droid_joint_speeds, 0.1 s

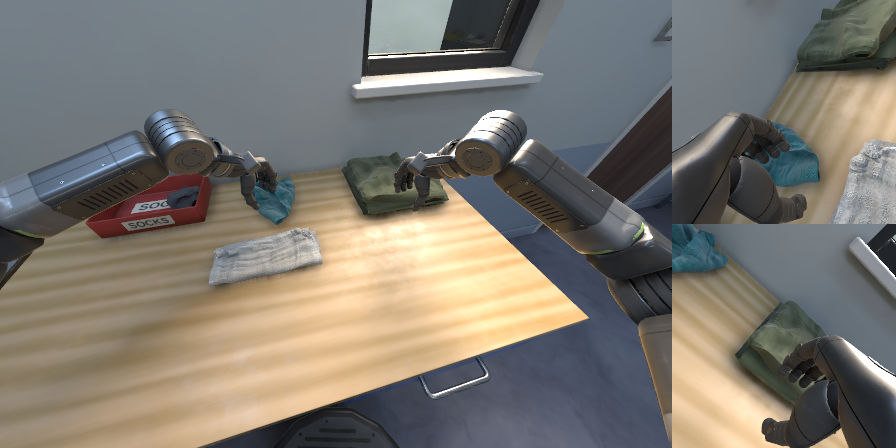R joints 84 43 -58 102 60 -77 32, 590 -161 932, 8 3 -100, 93 35 9, 52, tips 15 14 124, 21 80 125, 4 80 125, -12 80 122, -28 82 109. L joints 100 51 -80 103 69 -65 36, 588 187 933, 9 -3 -100, -94 33 -9, 52, tips 15 -13 124, 21 -80 125, 4 -81 125, -13 -81 122, -28 -83 109. Torso joints 186. Base. Head 1 36. Camera 161 2 1270, 70 2 -71, 2 -100 0

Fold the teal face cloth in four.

[0.00, 0.00, 0.00, 0.00, 0.00, 0.00, 0.00, 0.46, 0.000, 0.000, 0.000, 0.000, 0.000, 0.000, 0.000, 0.000, 0.000, 0.000, 0.000, 0.000, 0.000, 0.000, 0.000, -0.04, -0.04, -0.02, -0.21, -0.07, 0.03, 0.01, 0.47, 0.000, -0.021, 0.000, 0.000, 0.025, 0.000, 0.000, 0.020, 0.000, 0.000, 0.021, 0.000, 0.000, 0.021, 0.000, 0.000, 0.000, 0.000, 0.00, 0.00, 0.00]
